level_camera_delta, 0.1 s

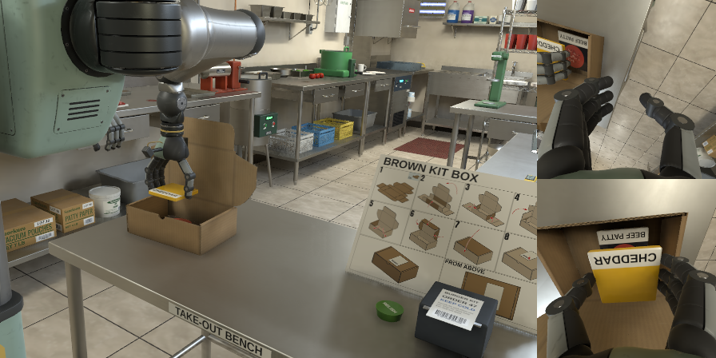R -240 420 1230, -1 100 0, -86 -1 50, 91, tips 0 -55 146, 23 54 147, 0 54 147, -23 54 147. L -450 331 1331, 19 98 -8, -92 21 34, 38, tips 0 29 145, 23 -27 146, 0 -27 147, -23 -27 147. Base. Camera 546, 1 30 96, 100 -5 0

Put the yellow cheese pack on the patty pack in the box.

R500507501500500500485t500509500i500495500m500494500r500497500 L500500500500500500499t500499499i500500500m500500499r500500500 B500500500
